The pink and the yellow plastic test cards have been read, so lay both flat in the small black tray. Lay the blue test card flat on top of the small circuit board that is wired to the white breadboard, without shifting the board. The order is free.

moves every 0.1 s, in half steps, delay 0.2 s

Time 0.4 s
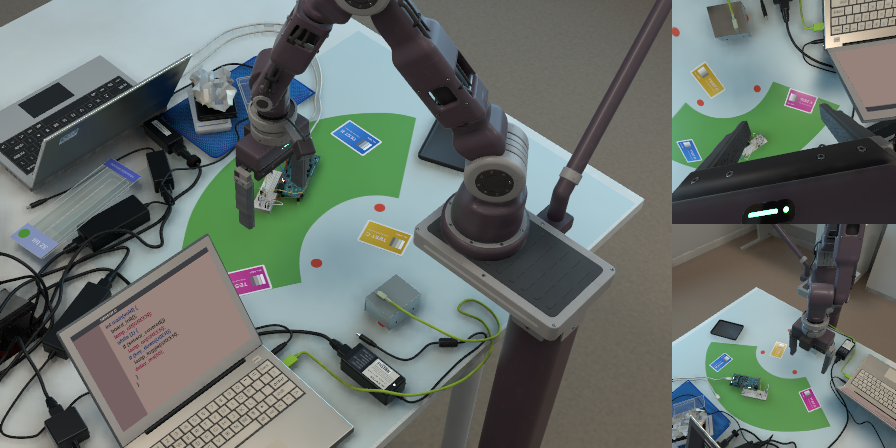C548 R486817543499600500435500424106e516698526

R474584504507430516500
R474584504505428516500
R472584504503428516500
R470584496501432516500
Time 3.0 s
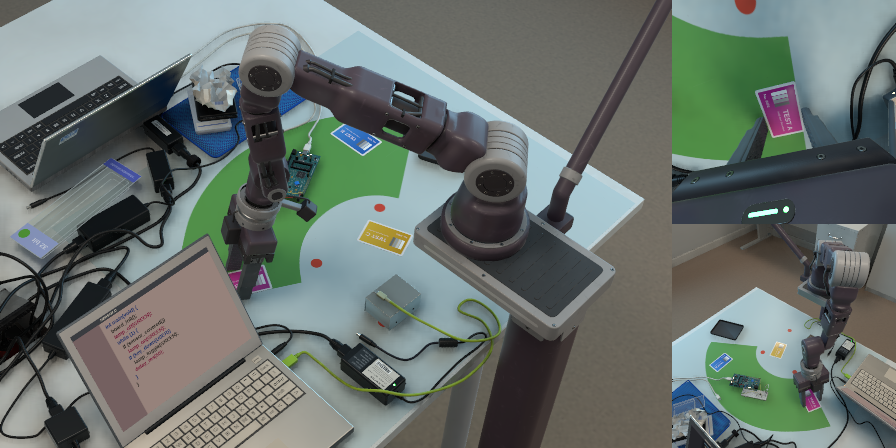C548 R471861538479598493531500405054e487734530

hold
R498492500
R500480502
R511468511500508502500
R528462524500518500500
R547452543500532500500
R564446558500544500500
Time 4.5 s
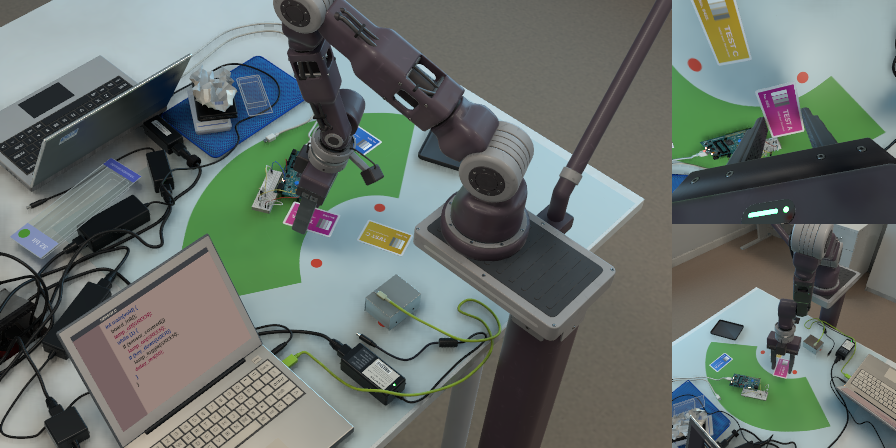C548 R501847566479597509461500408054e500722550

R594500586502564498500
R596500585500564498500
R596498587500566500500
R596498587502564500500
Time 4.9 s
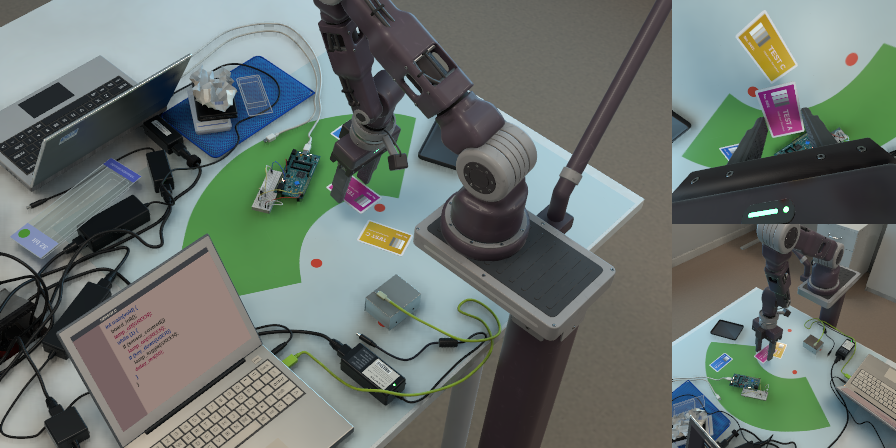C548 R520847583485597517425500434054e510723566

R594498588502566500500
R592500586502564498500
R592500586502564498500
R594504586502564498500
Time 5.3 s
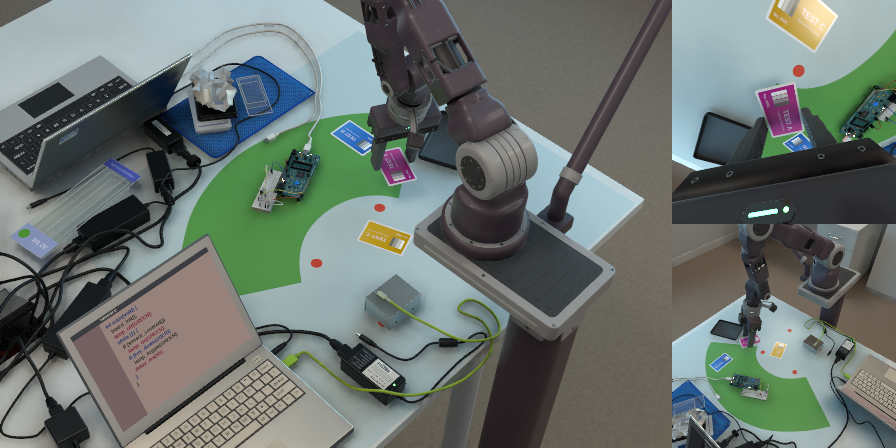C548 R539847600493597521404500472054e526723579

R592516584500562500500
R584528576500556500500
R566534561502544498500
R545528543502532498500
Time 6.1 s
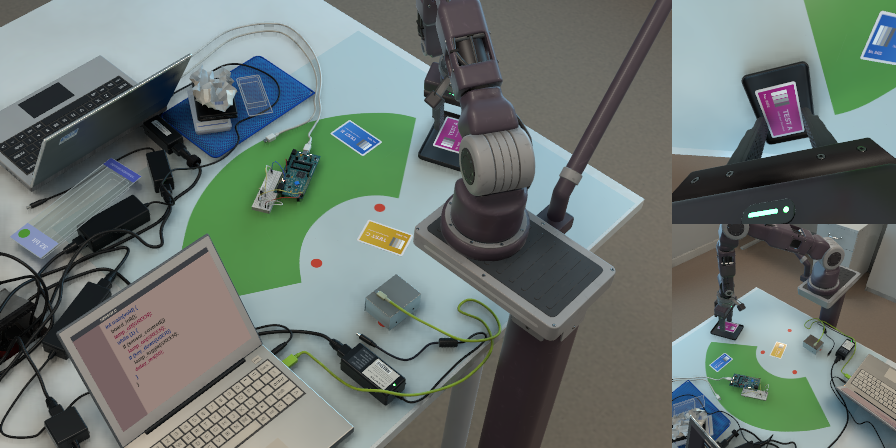C548 R567854625509598520408500538054e546732593

hold
R498510500
R496526502
R496532502
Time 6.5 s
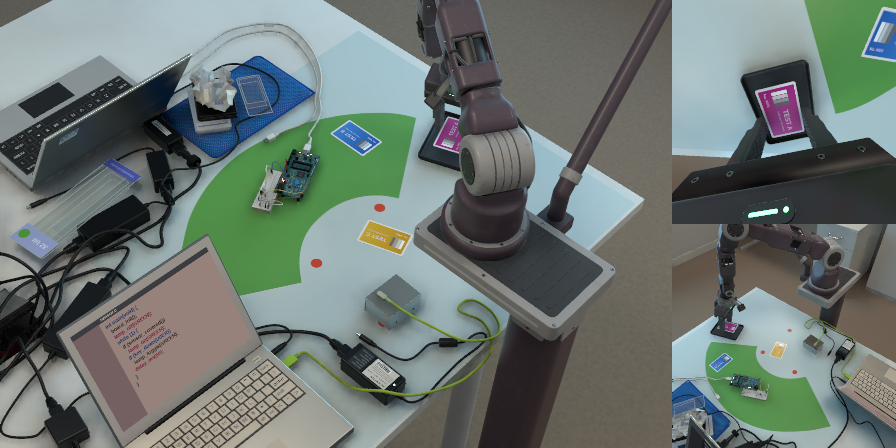C548 R567854626509597521408500538054e545732593

R498526500
R500512500
hold
R500500500
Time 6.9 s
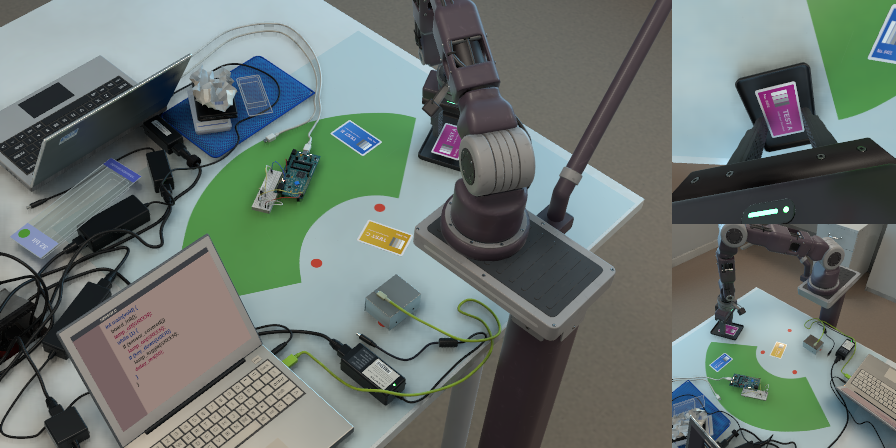C548 R567859626509597521408500538054e544736594

hold
hold
R500500500498500500506
hold
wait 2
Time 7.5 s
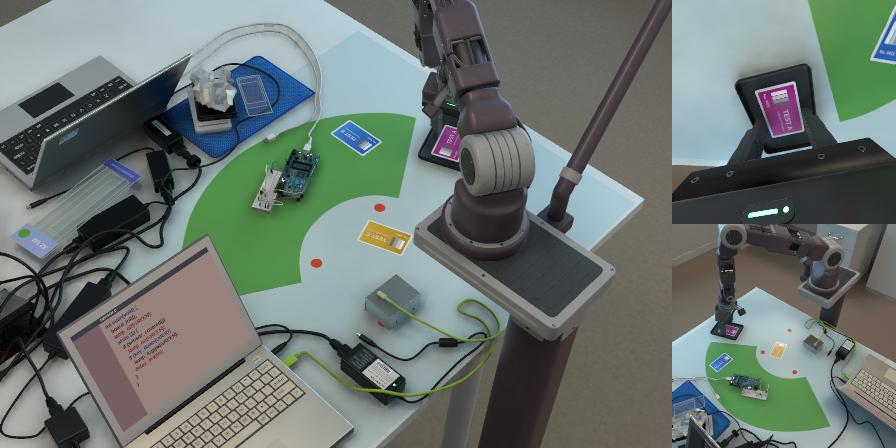C548 R567860626509597521408500538055e544737595

R500488500
R500468500
R495456490498492500500
R486462471496478502500
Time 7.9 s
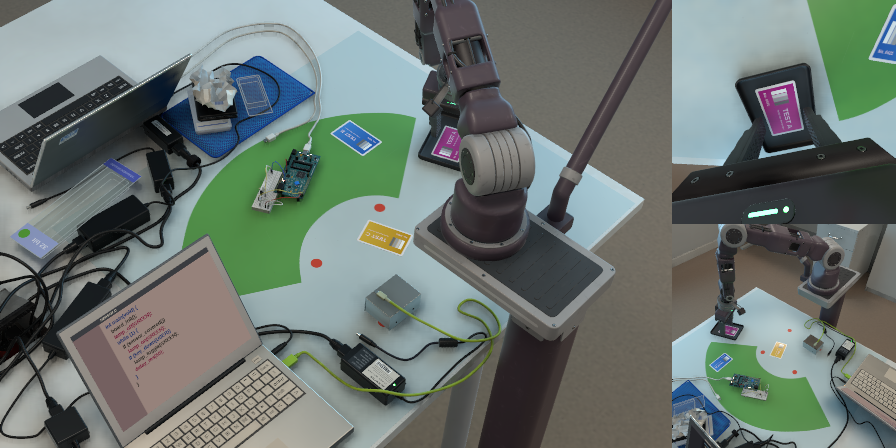C548 R567859626509597521408500538060e545736594

R472468446490460503500
R460468419484442503500
R451472401480430501500
R446484394478424500500
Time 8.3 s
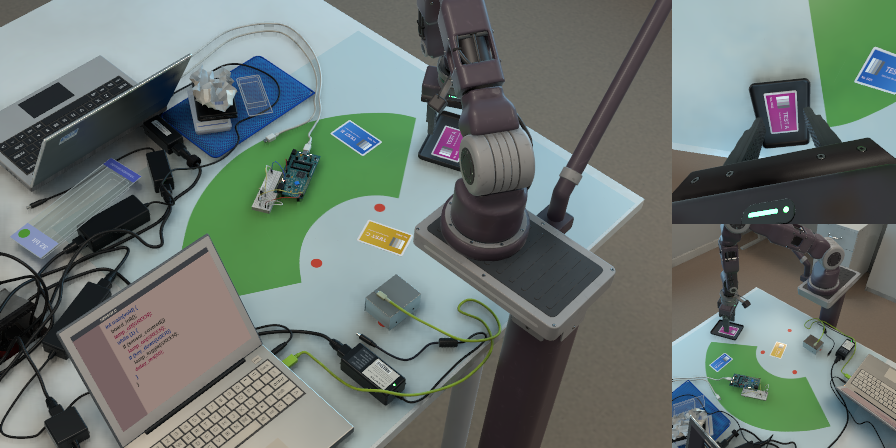C548 R563850619504598518402500521060e546727591

R444496392478422498500
R446502390478422496500
R446502392479422493500
R446502392481422489500
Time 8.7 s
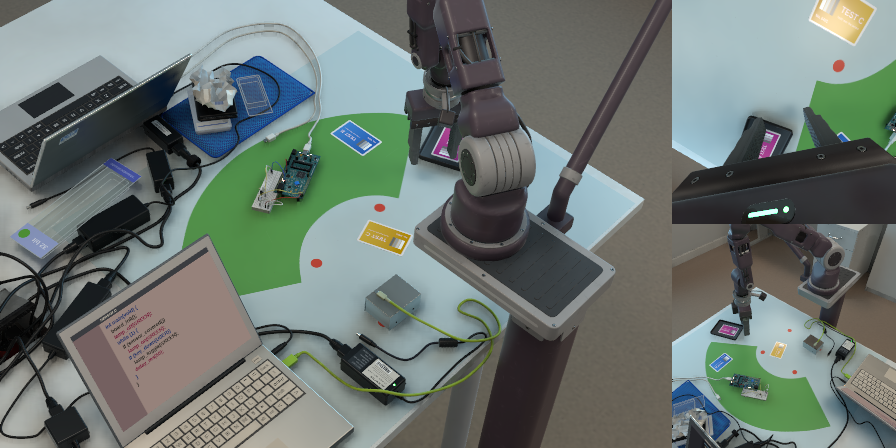C548 R554847601499600507403501477060e543720585

R446512392483422487500
R444528390483422485500e357542428
R453538405485434487500
R465538426489448489500
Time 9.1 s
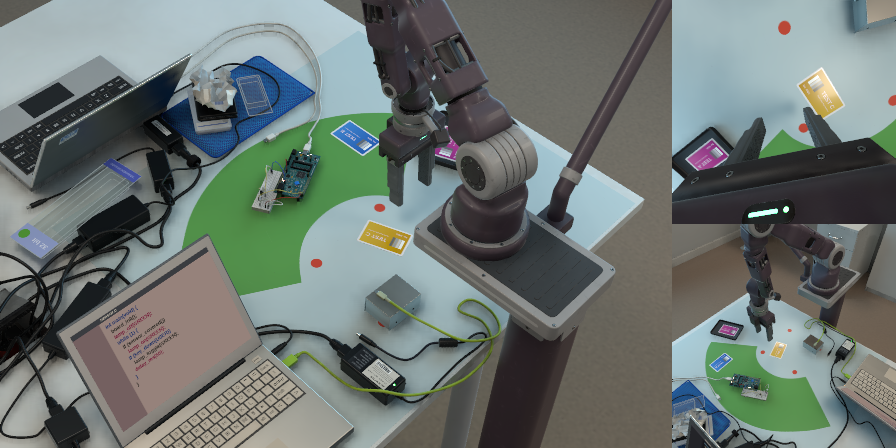C548 R542849577507600495432501426060e524721577

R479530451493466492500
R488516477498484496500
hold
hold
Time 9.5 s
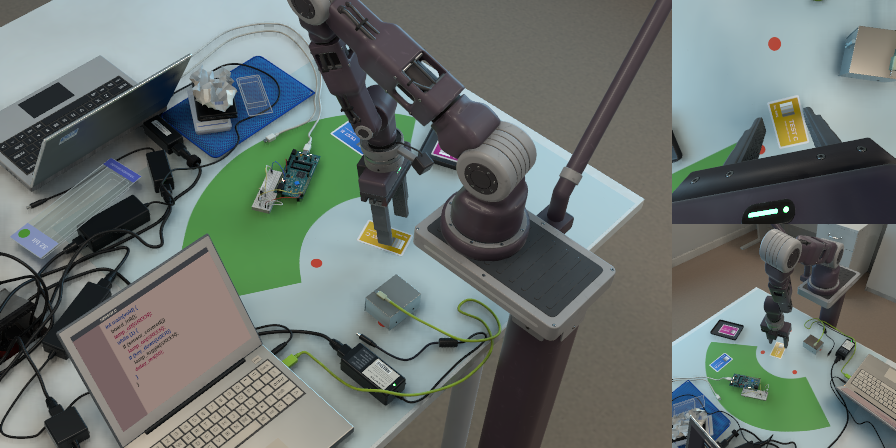C548 R536855564516598493459500409060e503731563

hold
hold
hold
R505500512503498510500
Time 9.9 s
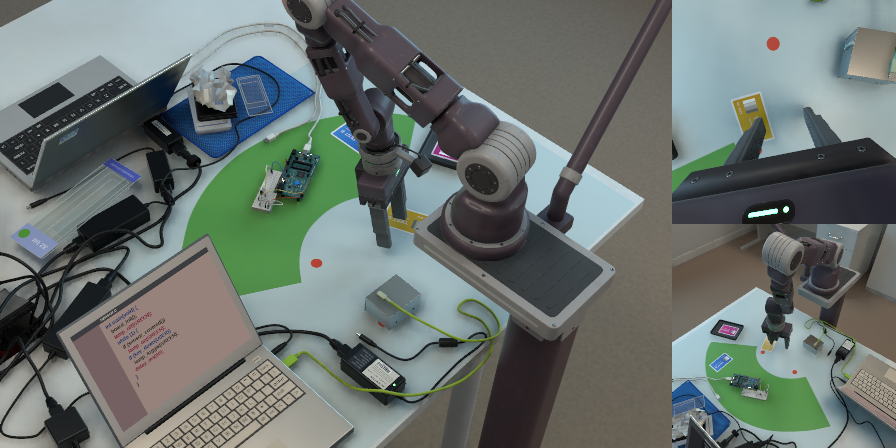C548 R536856564516598493460500408060e501732562

R508500526507498520500
R513500541512496533500e572500585
R518500553517496541500e650492636
R520500553517496537500e684490637
R515498543514496529500e667496598
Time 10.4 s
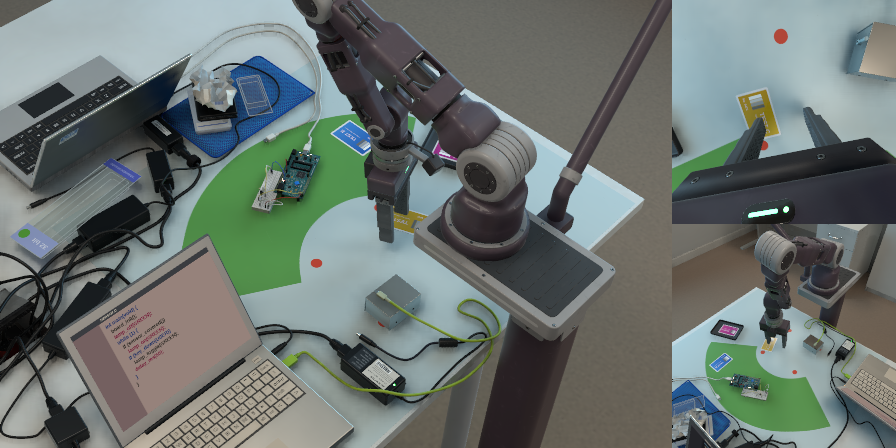C548 R537856568505600497461499408060e506733569

R508498526507496518500e604500549
Re547500519
R500500502
hold
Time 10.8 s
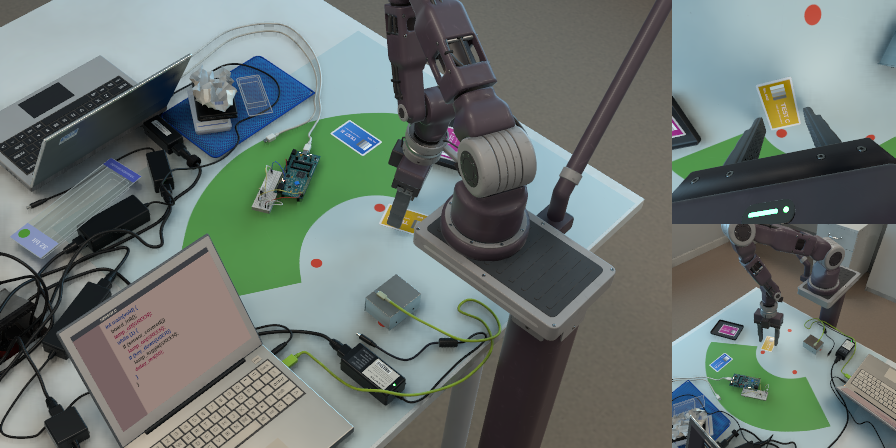C548 R540856576485599506463500407060e536732590

hold
R500518498
R500534498
R500536498
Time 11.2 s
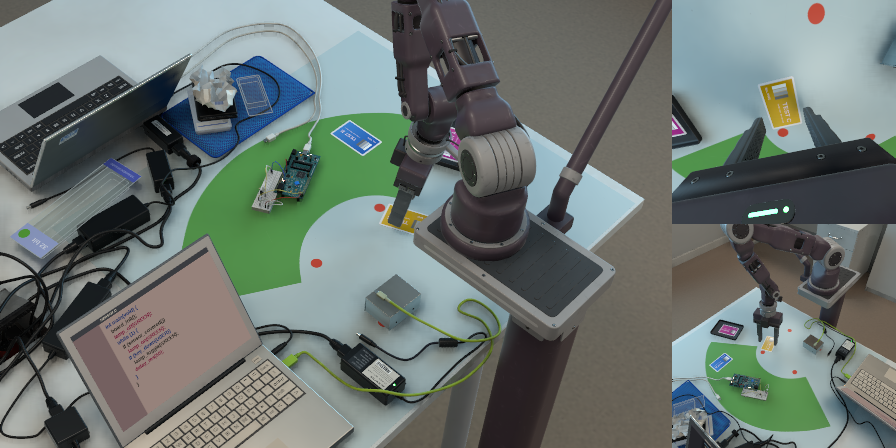C548 R540856577483598506464500407060e538731590

R500522500
R500510500
hold
hold
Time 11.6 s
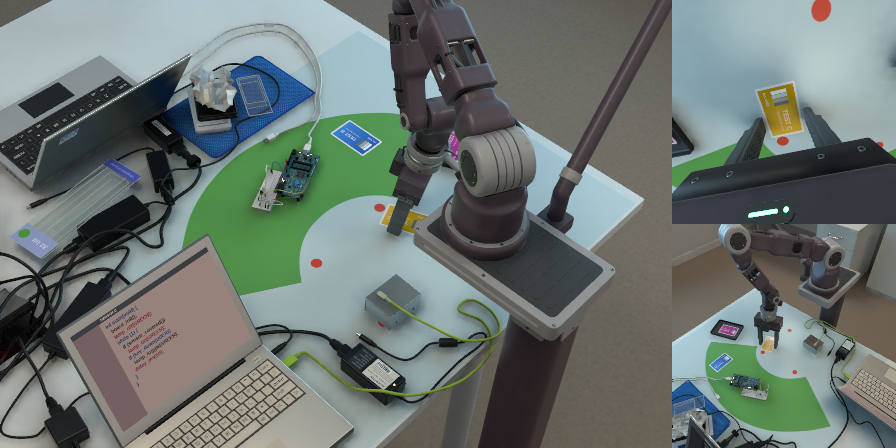C548 R540861576484598506464500407059e537738593

R500504500500500500493
hold
hold
hold
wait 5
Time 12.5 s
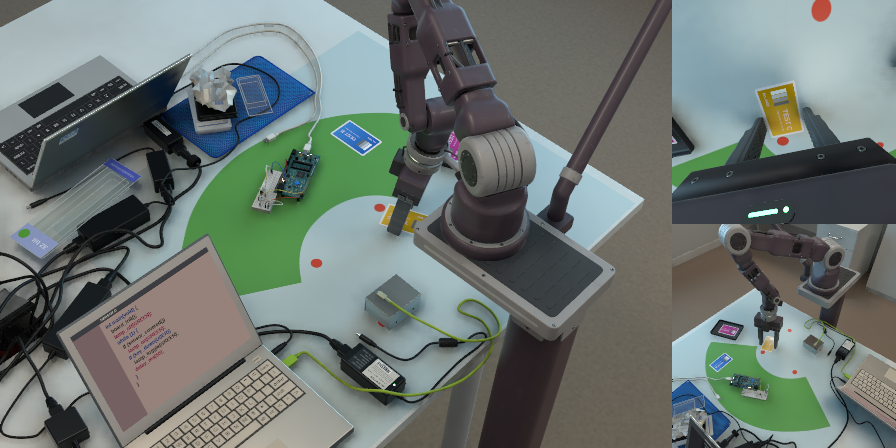C548 R540861576484598507464500407054e536738592

hold
R500492500
R500480502500502500500
R509468515500514500500
R518460535500530500500
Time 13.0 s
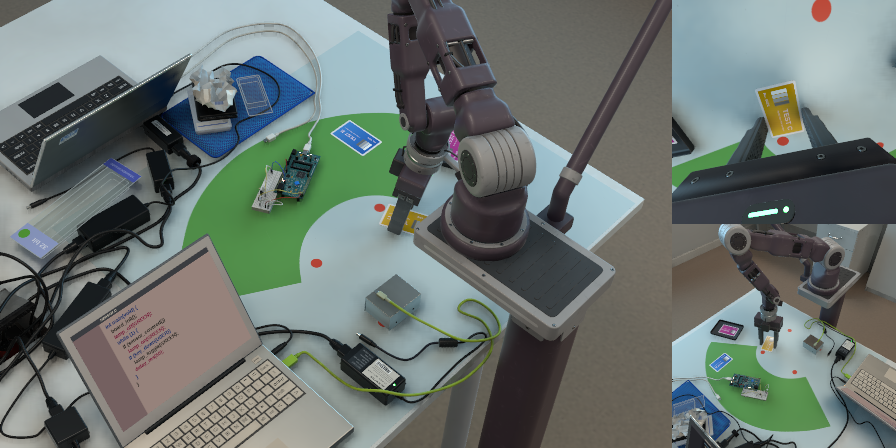C548 R540861576484598506464500407054e536738592

R532448562500552500500
R542444579500568500500
R548460589500576500500
R549480591500580500500
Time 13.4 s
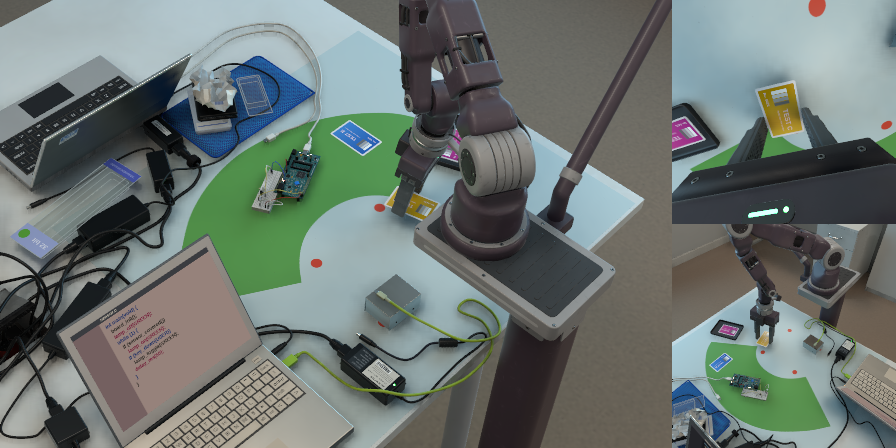C548 R543853583485598509447500415054e543727590

R549496593500580500500
R549498593500580500500
R549502593502578500500
R549504591502578498500
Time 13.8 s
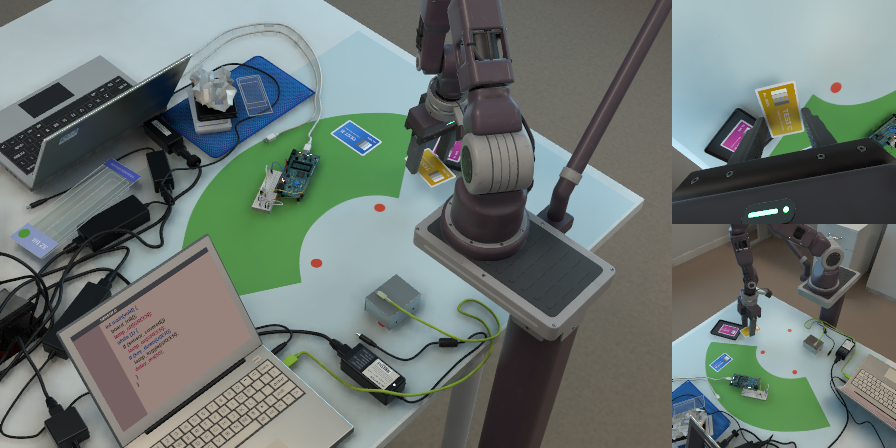C548 R553848600491599515412499453054e552720587

R549518591502578498500
R546530589500576498500
R539534573500562500500
R528528552502544500500
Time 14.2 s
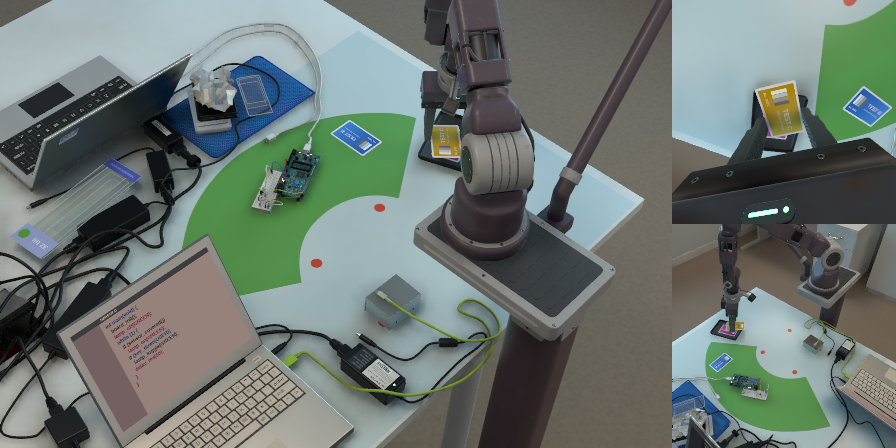C548 R561848616499599517400499498054e551724590

R516518529502524498500
hold
hold
hold
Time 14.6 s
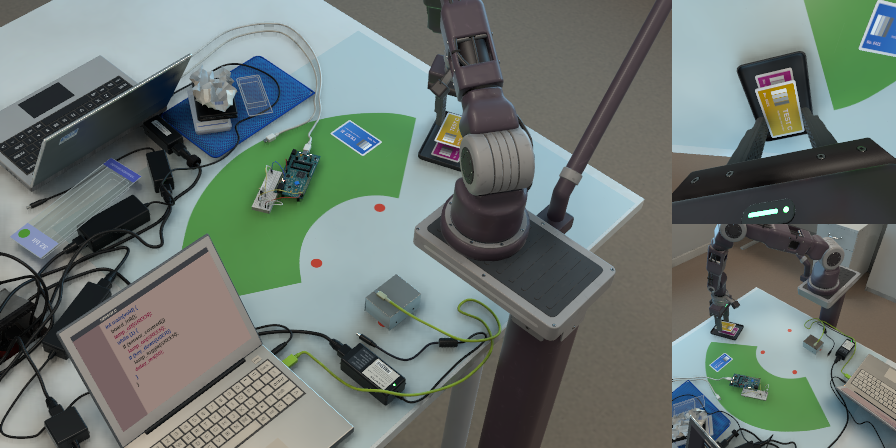C548 R568854629505599515407499537054e548734594

hold
R500516498502500500500
R500530498
R500530500
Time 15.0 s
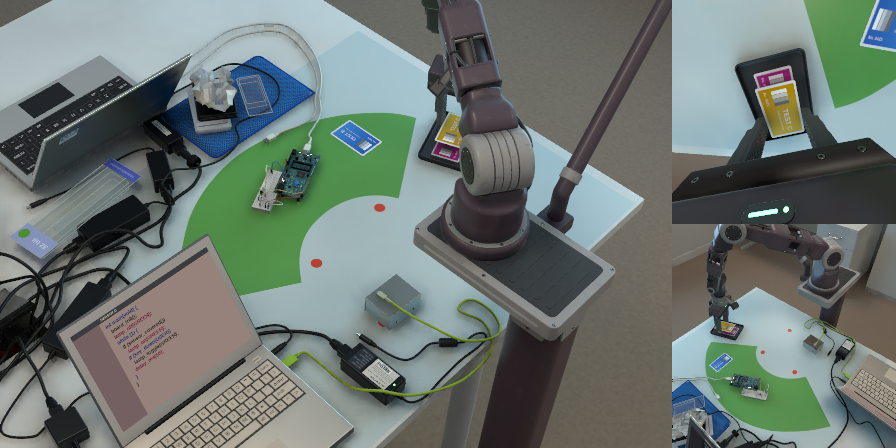C548 R568855629506599516408500538054e547735594

R500516500
R500506500
hold
hold
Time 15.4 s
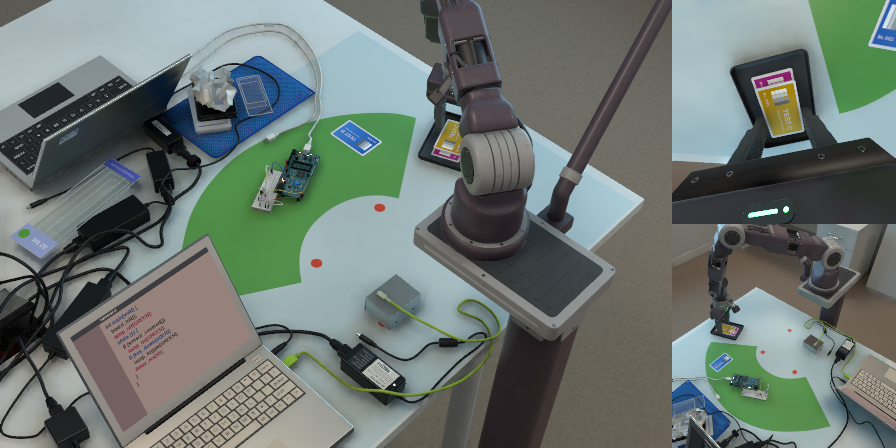C548 R568859629507598516408500538054e547738596

R500500500500500500506
hold
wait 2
R500498500
R500480500
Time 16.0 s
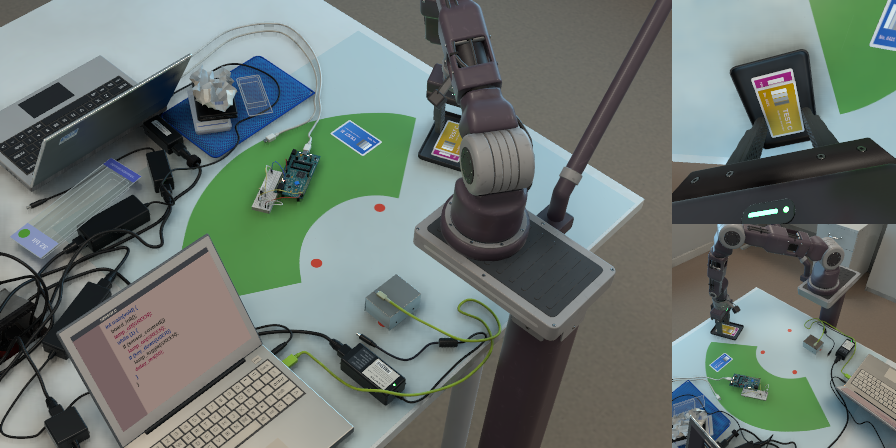C548 R568860629507598516408500538060e548739596

R498460500500498500500
R482458499500488500500
R462466501500474500500
R434470501500454500500
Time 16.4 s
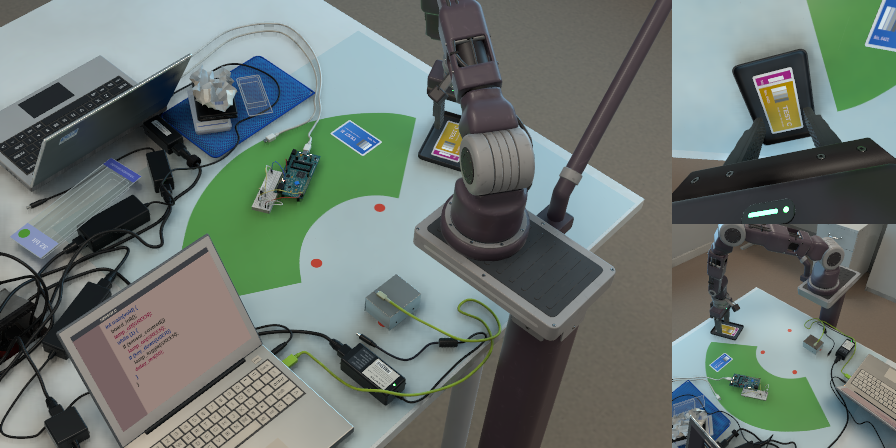C548 R568856629506598517408500538060e547736595

R412468500500438500500
R398476501500430500500
R392488502500426500500
R394498501500426500500
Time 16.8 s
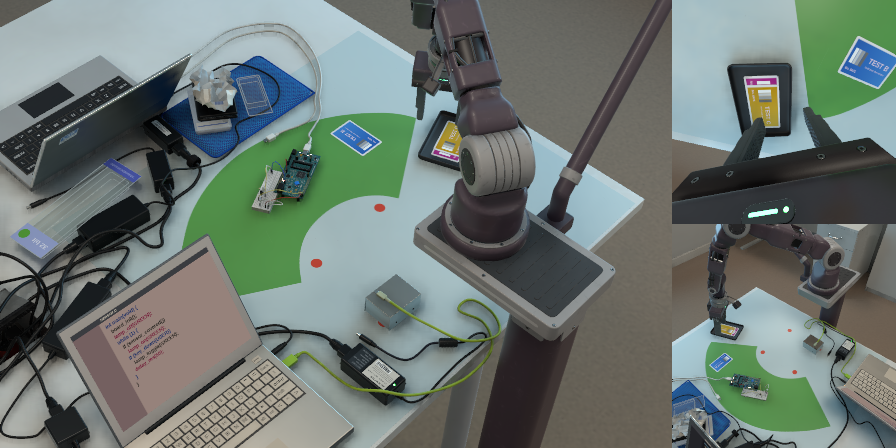C548 R559850629503598518402500518060e543729591

R394506499500428500500
R396520501500430500500
R400536501500432500500
R418538502500444502500
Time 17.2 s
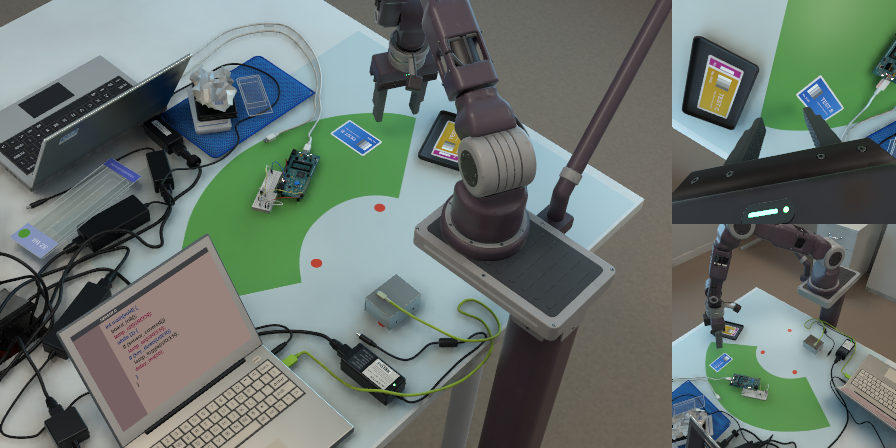C548 R536848629494598516407501463060e537728588

R440534500500458502500
R470518500500478502500
R488508501
hold
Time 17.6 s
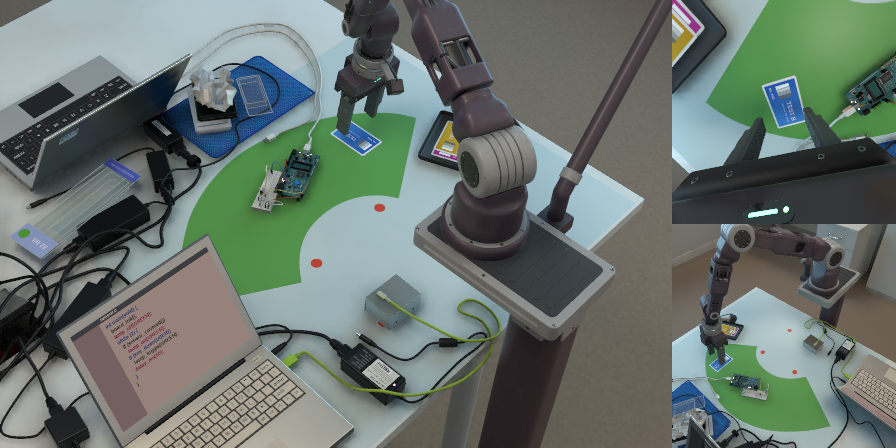C548 R520855630488599512428500430060e533735590

hold
hold
R500516500
R500532500500502500500
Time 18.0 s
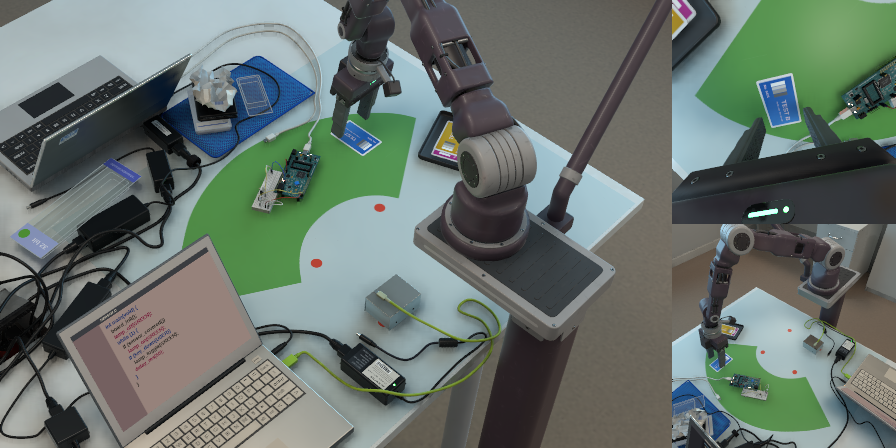C548 R518856630487598512431500427060e532736590

R500534500
R500522502
R500510502
hold
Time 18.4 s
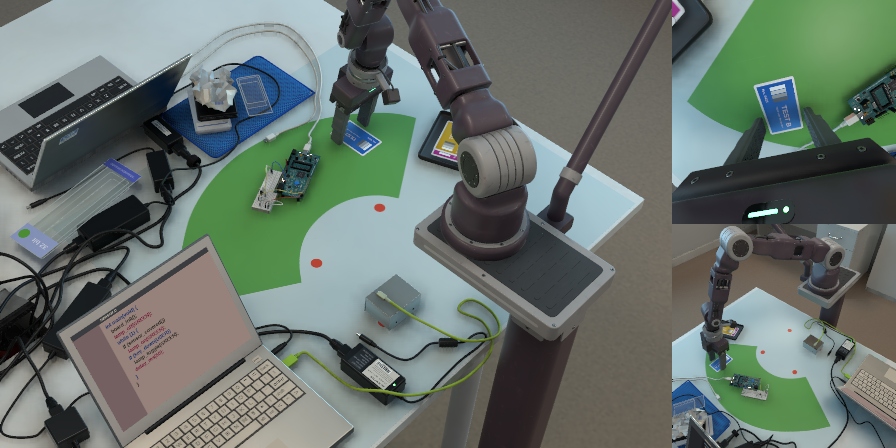C548 R518861630487598512431500428060e532740591

R500504500
hold
hold
R500504500500500500493
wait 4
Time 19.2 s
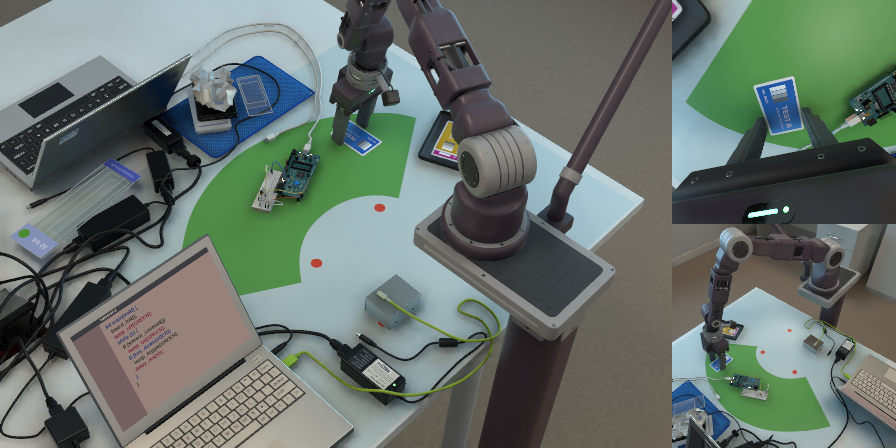C548 R518861630487598512430500428054e532741592

hold
R502492498
R500482498500502500500
R491478491500514500500
R480484479500528500500
R467486464500548500500
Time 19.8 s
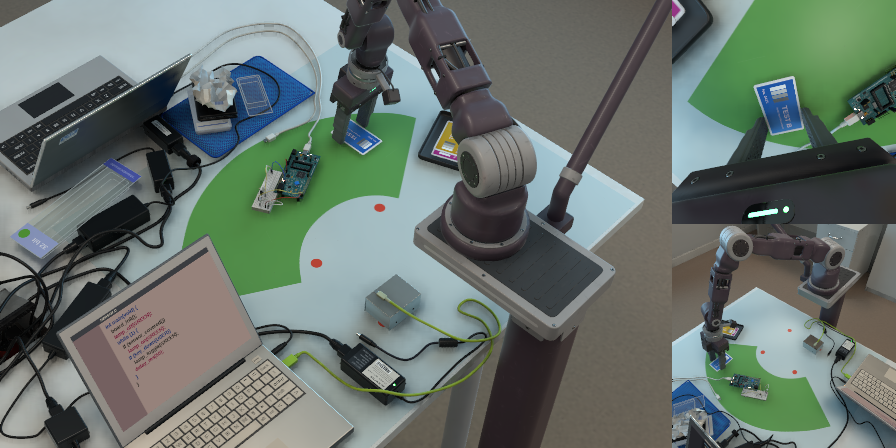C548 R518860630487598512430500428054e532740591

R458484451500564500500
R450478445500572500500
R450478443500574500500
R450480443500574500500
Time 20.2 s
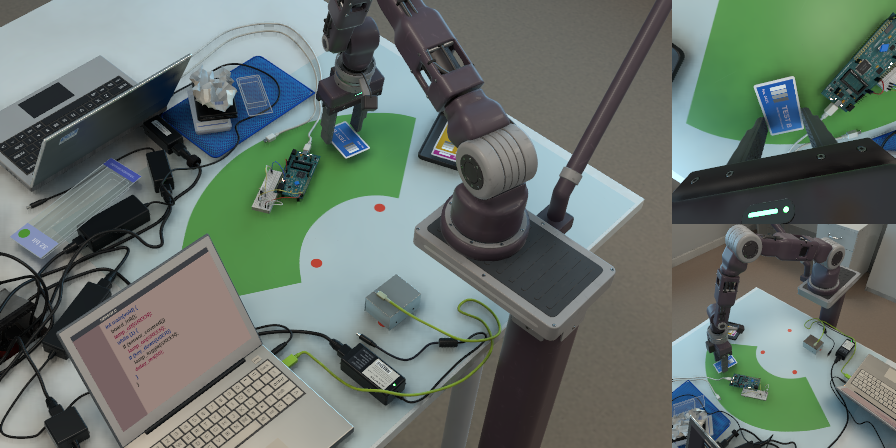C548 R513856623491598515413500451054e521736584

R450480447500572500500
R459484457498560500500
R472488468498542500500
R487496483500522500500
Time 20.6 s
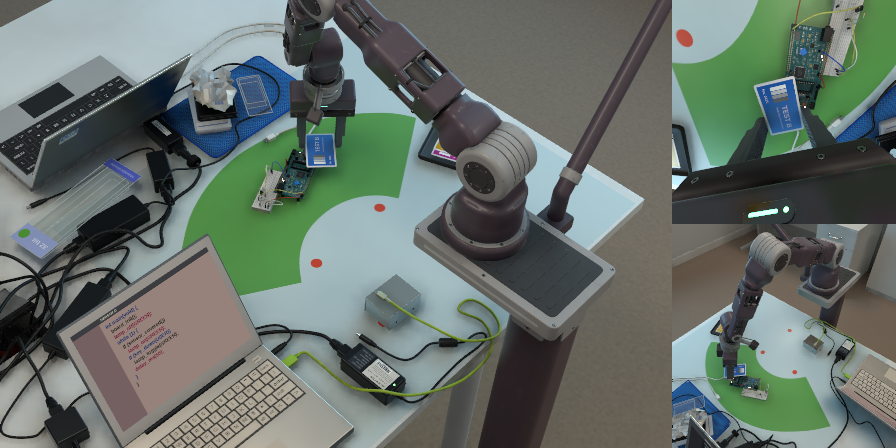C548 R504853614498598518400500494054e503734567

R493498492
R500500498500502500500
R500500500
hold
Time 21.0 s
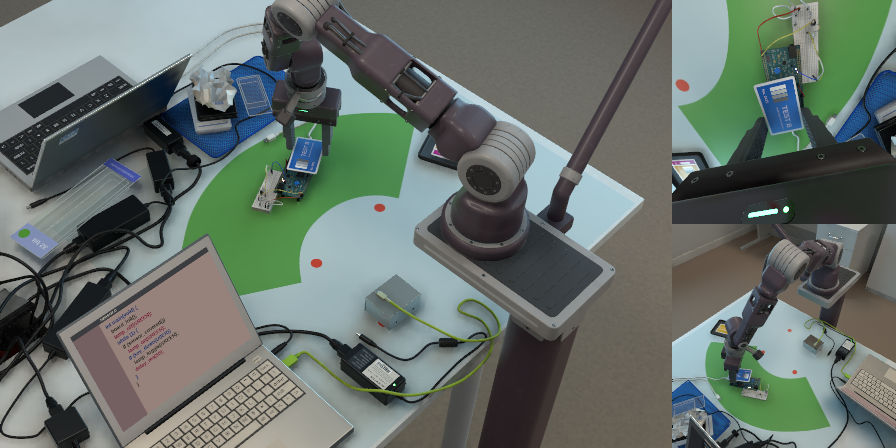C548 R499851608503598518402499519054e498735560

R500510502
R502524500498498498500
R502530500
R500524500
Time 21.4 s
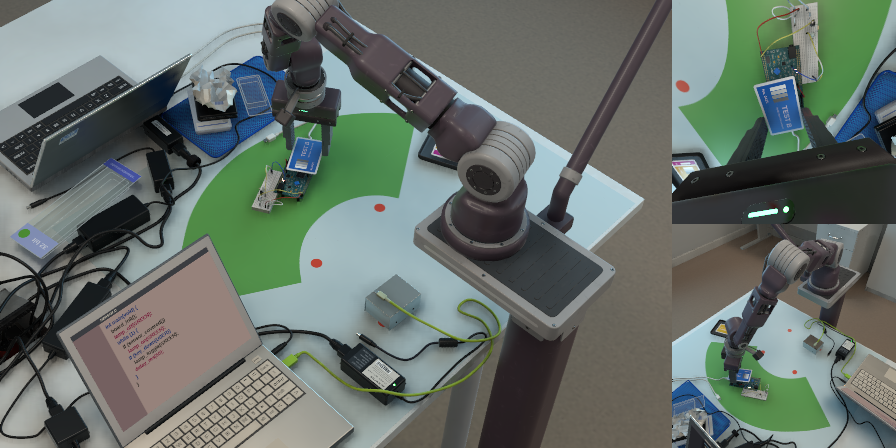C548 R499851608503598518402499520054e498736560

R500512500
hold
hold
R500500500500500500506
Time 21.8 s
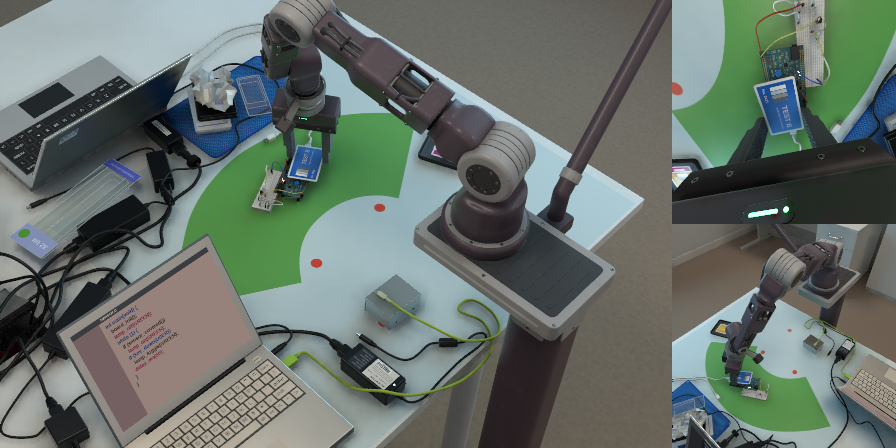C548 R499856608504599517402500519054e497740561

hold
hold
hold
hold
hold
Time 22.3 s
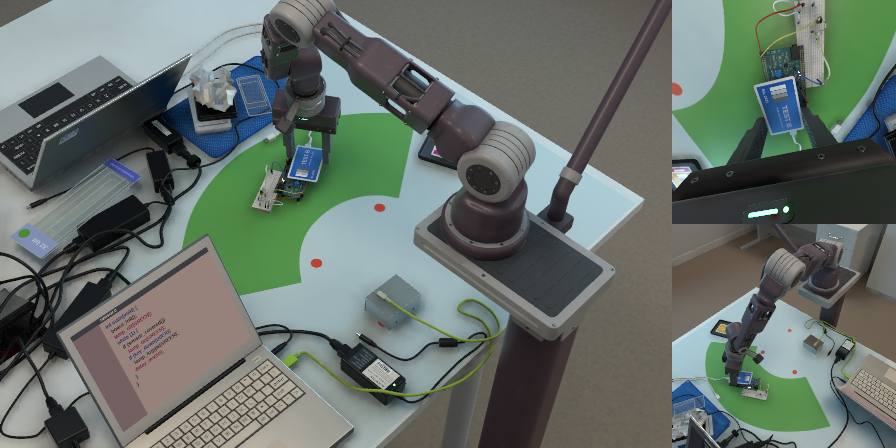C548 R499856608504599517402500519060e497740561

R500496500
R500478500
R500458500
R502446498
R504440494
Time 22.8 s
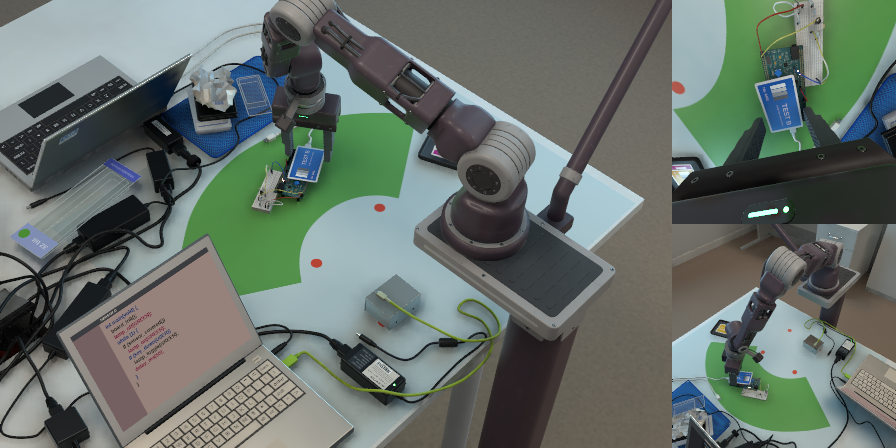C548 R499854608504599517402500519060e497738561

R513420483
R520402475
R522410472
R516432477
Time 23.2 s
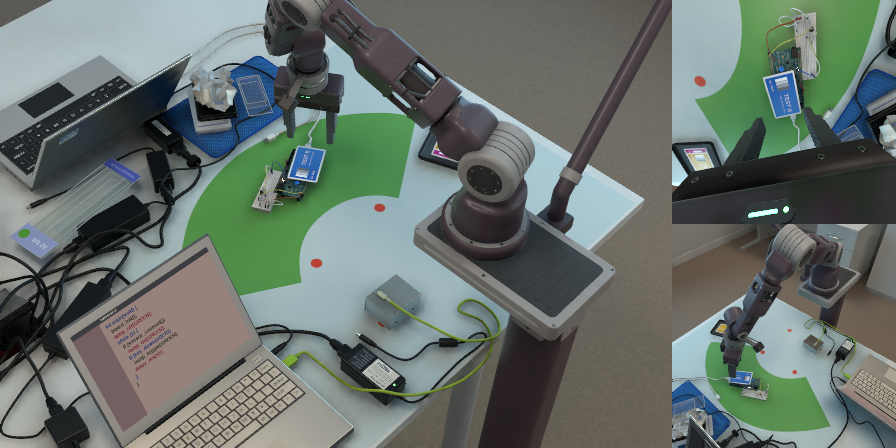C548 R501839606503598517402500519060e500728557

R509466485
R504488494
R502500500
hold
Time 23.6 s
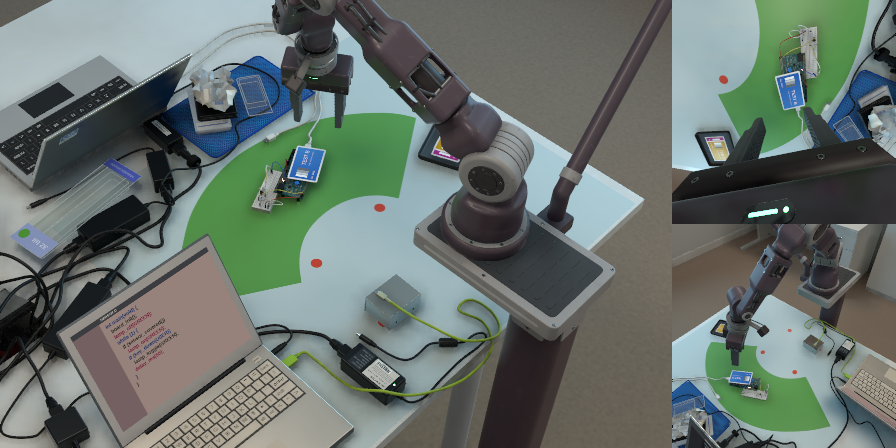C548 R503828602503599517402500519060e504716550

hold
hold
hold
hold
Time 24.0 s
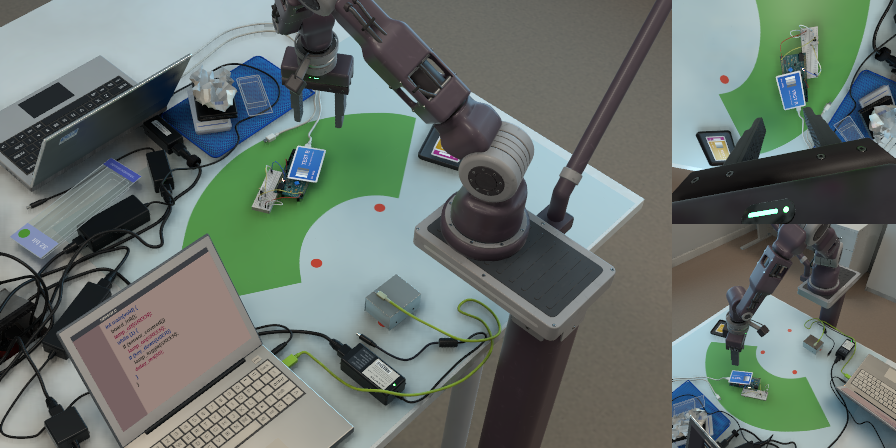C548 R504828602504599517402500519060e504716550

hold
hold
hold
hold
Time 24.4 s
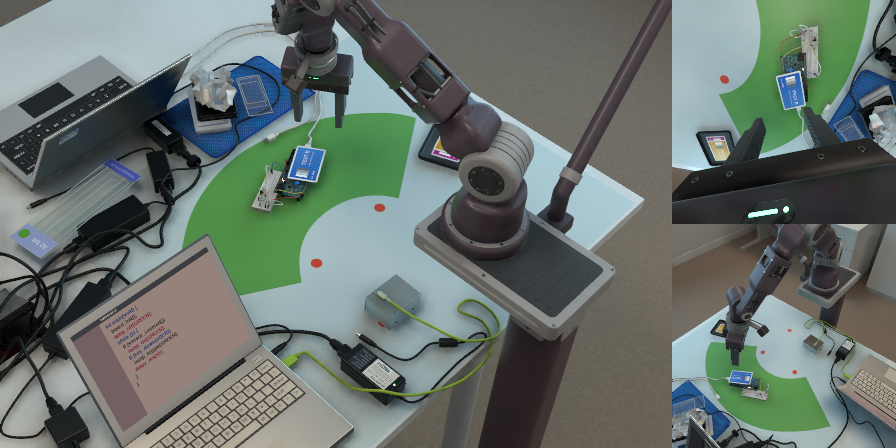C548 R504828602504599517402500519060e504716550

done
